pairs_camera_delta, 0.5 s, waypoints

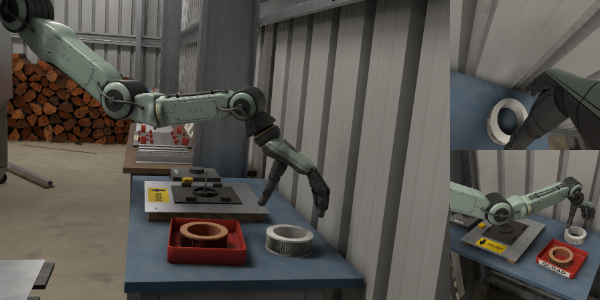R 158 128 1131, -8 98 18, 98 11 -18, 115, tips 19 -13 147, 27 125 149, 5 125 150, -16 126 145. Base. Camera 401, 7 -98 -18

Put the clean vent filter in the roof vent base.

position x=+0 y=+70 z=+13 rotation rx=-0.1 ry=-1.0 rz=-0.7 thumb thumb_x=+0 thumb_y=+0 thumb_z=+0 index index_x=+0 index_y=+0 index_z=+0 middle middle_x=+0 middle_y=+0 middle_z=+0 ring ring_x=+0 ring_y=+0 ring_z=+0 | base forward=+0 left=+0 turn_left=+0.0
